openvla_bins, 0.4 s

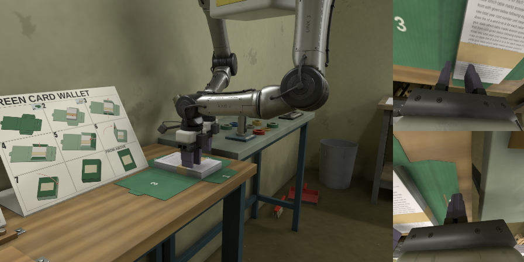R 35 60 1184, -1 97 23, 51 -19 84, 0. L -16 95 975, -1 97 23, 56 -18 81, 30. Base. Camera 363, 1 -97 -23

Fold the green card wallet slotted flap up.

129 125 144 128 126 128 1 151 131 130 128 128 128 82 128 128 128
